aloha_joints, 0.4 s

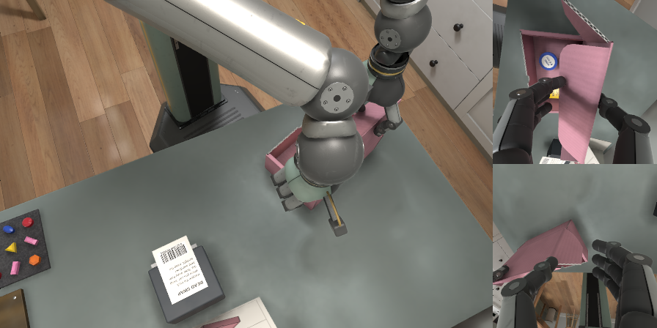R joints 111 13 -133 66 -57 46 -109, 639 -126 234, -13 19 -97, -26 -95 -15, 50, tips 0 -35 145, 23 33 146, 0 33 147, -23 33 146. L joints 109 12 -121 87 -63 16 -7, 587 63 204, 7 0 -100, 99 15 7, 64, tips 0 37 145, 23 -21 147, 0 -45 146, -23 -42 147. Torso joints 800. Base. Camera 769 -356 835, -34 24 -91, 58 81 0
[1.910, 0.208, -2.112, 1.515, -1.099, 0.281, -0.120, 0.50, 0.000, 0.037, 0.145, 0.023, -0.021, 0.147, 0.000, -0.045, 0.146, -0.023, -0.042, 0.147, 1.933, 0.230, -2.314, 1.148, -0.991, 0.798, -1.899, 0.40, 0.000, -0.035, 0.145, 0.023, 0.033, 0.146, 0.000, 0.033, 0.147, -0.023, 0.033, 0.146, 0.800, 0.000, 0.000, 0.000]

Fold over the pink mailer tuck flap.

[1.875, 0.176, -2.134, 1.413, -1.096, 0.337, -0.179, 0.40, 0.000, 0.027, 0.144, 0.023, -0.024, 0.146, 0.000, -0.042, 0.146, -0.023, -0.039, 0.147, 1.933, 0.229, -2.314, 1.147, -0.991, 0.799, -1.899, 0.40, 0.000, -0.034, 0.145, 0.023, 0.033, 0.146, 0.000, 0.033, 0.147, -0.023, 0.034, 0.146, 0.800, 0.000, 0.000, 0.000]
